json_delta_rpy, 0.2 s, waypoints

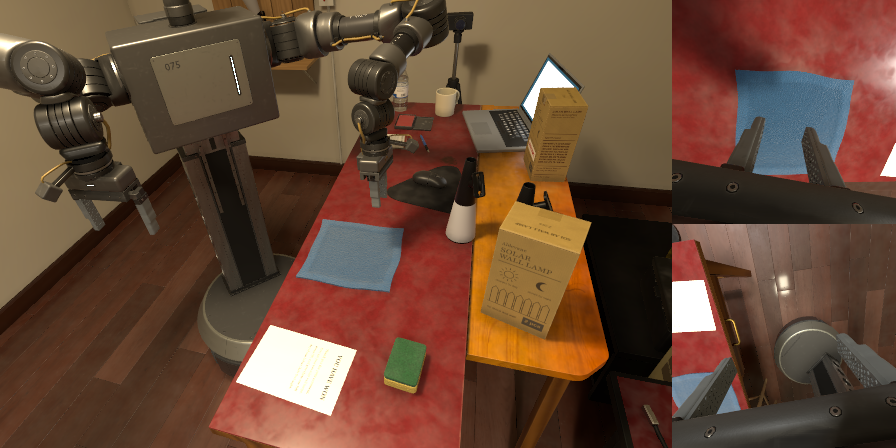R 454 -270 301, 0 0 -100, -64 -77 0, 110. L 491 277 160, 15 -3 -99, 61 -78 11, 42. Camera 1187 -168 757, -70 32 -63, 47 88 -8

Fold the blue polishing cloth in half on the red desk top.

{"right": {"position": {"x": -0.2, "y": 0.4, "z": -0.4}}, "left": {"position": {"x": -104.1, "y": -39.7, "z": -50.8}, "rotation": {"roll": -7.1, "pitch": 10.8, "yaw": 3.0}}}
